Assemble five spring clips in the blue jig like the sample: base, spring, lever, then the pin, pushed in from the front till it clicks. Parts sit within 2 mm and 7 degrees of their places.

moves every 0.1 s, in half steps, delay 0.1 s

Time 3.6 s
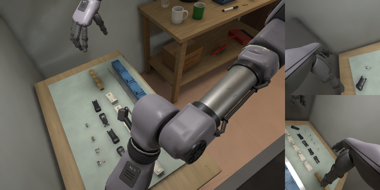C552 R450600400500600500441500420096t515488623i526605624m505606625r484606622l460602603e489518491 L485622279500600500559500580096t515512623i526395624m505394625r484394622l460398603e570546332

hold
Rm500498500
Rm500481499r501490501l500498501
Rm500456485r504458494l505476507
Rm500445462r505437467l511447495
Ri500499500m500458456r504448447l512439467
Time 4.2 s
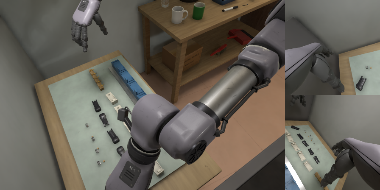C552 R450600400500600500441500420086t515488623i526605624m505573618r486578620l463588609e489518491 L485622279500600500559500580096t515512623i526395624m505394625r484394622l460398603e570546332

Rm500482468r501477457l507461453
Rr500496478l502489465
Ri500501500m500499494r500499493l499502485
Ri500499501m500500496r500500495l500501494
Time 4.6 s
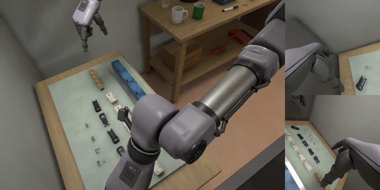C552 R450600400500600500441500420072t515488623i526605624m505544577r489539570l473537563e489518491 L485622279500600500559500580096t515512623i526395624m505394625r484394622l460398603e570546332

R499506499497508500500t500503501i499492501 L489504497496498513500t500497501i500503501m500504500r500504500l501503501
R496514496493522502500t500507501i499488501 L470510496491498533500t500493501i499507501m500507500r501507500l501505503
R497524494492532503500t500510501i499488500 L469512498491498544500t500490501i499510501m500510500r501510500l502507503
R496530490492536503500t500511501i499489496 L472508500491496547500t500489500i499510500m500511500r501510500l501506503
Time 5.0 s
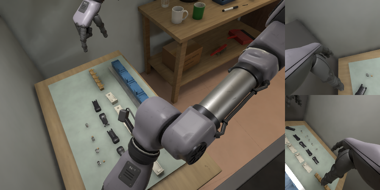C552 R450602399499600497433497426062t515493624i525595626m505544575r489540567l473537560e495524490 L480623279485599496558512581092t515507624i525400626m505399625r484399622l461402605e571547332

R497536483492538500500t500510498i499490491 L480506503491496547500t500490500i499510500m500511500r501511500l501505502
R498540479494538500500t500511493i499490487 L489504509492498545500t500489500i499510500m500511500r501511500l501506502
R502544475497536497500t500511488i499491488 L500504514494498544500t500489500i499511500m500511500r501511500l502508502
R502548469499532496500t500510486 L507502518495498543500t500489500i499510500m500511500r501511500l502509502
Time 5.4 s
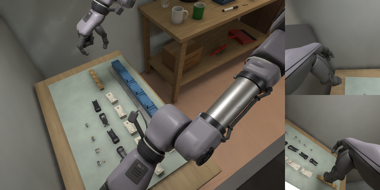C552 R449610396498600492415494448040t515507621i524580615m505544575r489540566l473537560e514545481 L475623279454588489548535580066t515494624i524413626m505413625r486413622l463410608e574550332

R502546469500528497500t500510490i500496497 L515500525496500541500t500489500i499510500m500511500r501511500l502510501
R502544466503526497500t500504495i500497499 L523500534498502545500t500490500i499510500m500511500r501511500l502510500
R505544466506522497500t500504499 L539502549501506548500t500491500i499511500m500511500r501511500l502510500
R504544465506518497500t500503500i500499500 L558506570504512554500t500491500i499511500m500511500r501511500l502510500
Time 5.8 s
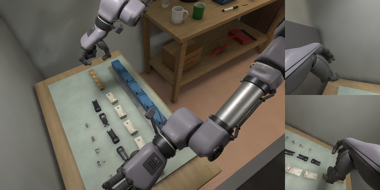C552 R450620388500600493405498468026t515517609i523574609m505544575r489540566l473537560e528562459 L479622287426566488533552579036t515480624i523428626m505428625r487428622l466424609e583557338

R505544466506516497500t500506499i500497499m500500498r500500498l500500499 L574508588507518554500t500490500i499511500m500511500r501511500l502510500
R504542465506516500500t500500499i500499500m500499500r500500499l500501500 L582510599512522548500t500490500i499507500m500505500r500505500l502511500
R502540463506514500500t500499500 L582510602516524541500t500494500i499506500m500505500r500505500l501505500
R505540463506512500500m500500501r500500501 L582512605520528534500t500496500l501505500
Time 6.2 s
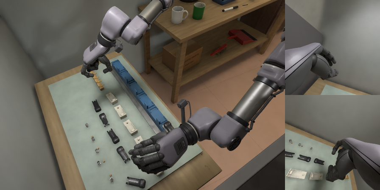C552 R451629381500600497402500478022t515521608i523572609m505543574r489540565l473538559e531566447 L492623305408539502525556579017t515469625i522438626m505438625r488438622l468435610e593563346

R506540462506510500500 L578512606525530529500t500499499i500503499m500501499l501503500
R509538462503510500500l500499500 L577514605527532524500t500494498i500504498m500502499
R511534460501508501500 L577514608531536519500t500498500i500500499m500501500
R514530463500506500500 L575514609536540515500
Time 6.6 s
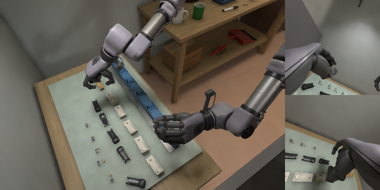C552 R453638372500600500401500486024t515519609i523572609m505544575r489540566l473537560e533569431 L511625332406515531535545582008t515465623i521443624m505441625r488440622l469439610e607568358

R511520472 L572512606540542511500i500498501
Rt500501500 L571510608544544506500
L568508608550548501500
L564506609554552496500
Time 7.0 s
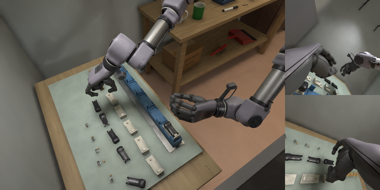C552 R454640368501600500401501487023t515520609i523572609m505544575r489540566l473537560e534569427 L524626353418498557555525580010t515466624i522441625m505441625r488440622l469439610e613568364

L561506604558556489500
R500500500 L558506604562562482500
L555508595563566472500
L549512578559564465500
